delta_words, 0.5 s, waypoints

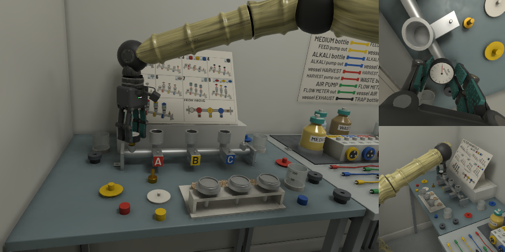R -157 255 705, 0 100 0, -51 0 -86, 48. Camera 362, 2 29 96, 100 -8 0

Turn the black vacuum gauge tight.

R up 1 cw 60 close 6
